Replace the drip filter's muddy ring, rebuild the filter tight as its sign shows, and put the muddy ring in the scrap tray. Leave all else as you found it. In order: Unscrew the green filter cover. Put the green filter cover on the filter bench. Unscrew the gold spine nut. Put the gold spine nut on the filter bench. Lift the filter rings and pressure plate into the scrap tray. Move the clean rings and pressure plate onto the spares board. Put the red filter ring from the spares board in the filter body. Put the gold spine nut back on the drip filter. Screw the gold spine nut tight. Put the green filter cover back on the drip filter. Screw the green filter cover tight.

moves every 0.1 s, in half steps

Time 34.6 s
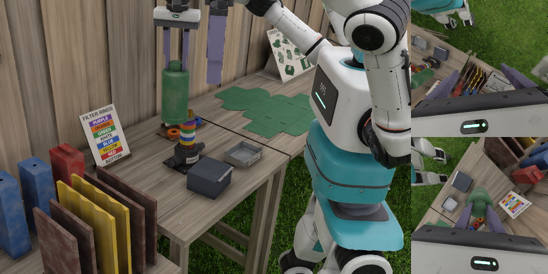C529 R480612539500600501402500519041e544562577 L505570430500600500500500400128e568538411

R459542416500596502500e466510423
R465560431500600502500e471518444
R474580450500600502500e476528470
R486594472498596502500
R495602489498592500500
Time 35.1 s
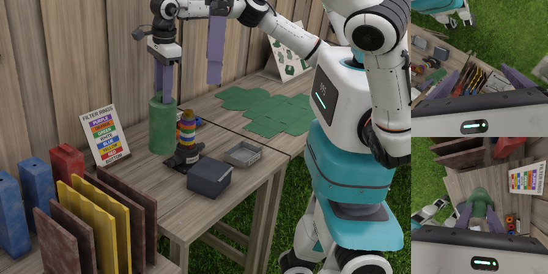C529 R473632525500600500455500589041e536568564 L505570430500600500500500400128e568538410

R500602498498588500500
R500604500500586500500
R500600500500582500500
R502594500500578500500
R502576502500562500500
